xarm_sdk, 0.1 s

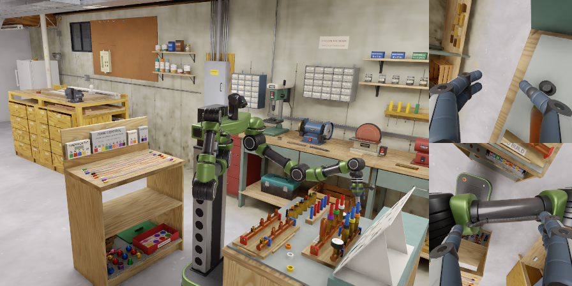R 144 -381 1222, 0 1 -100, 38 -92 0, 126, tips 0 -75 146, 12 74 147, -12 74 147. L 792 148 940, 18 43 -88, 10 -90 -42, 63, tips 0 41 145, 12 -39 147, -12 -39 147. Base. Camera 992 -1724 1733, -51 81 -27, 84 54 3
right.set_servo_cartesian([144.4, -381.0, 1222.0, -179.8, -0.2, 22.6])
right.set_gripper_position(850)
right.move_thumb(0.0, -74.8, 145.6)
right.move_index(11.5, 73.6, 146.7)
right.move_middle(-11.5, 73.6, 146.7)
left.set_servo_cartesian([792.1, 148.0, 940.3, -154.6, -11.7, 0.6])
left.set_gripper_position(426)
left.move_thumb(0.0, 40.9, 145.3)
left.move_index(11.5, -39.3, 146.8)
left.move_middle(-11.5, -39.3, 146.9)
base.move(0.0, 0.0, 0.0)

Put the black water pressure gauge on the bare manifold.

right.set_servo_cartesian([144.5, -380.9, 1222.0, -179.8, -0.2, 22.7])
left.set_servo_cartesian([774.2, 92.5, 974.9, -160.6, -9.5, 10.2])
left.set_gripper_position(425)
left.move_thumb(0.0, 40.8, 144.9)
left.move_index(11.5, -39.7, 146.9)
left.move_middle(-11.5, -39.7, 146.9)
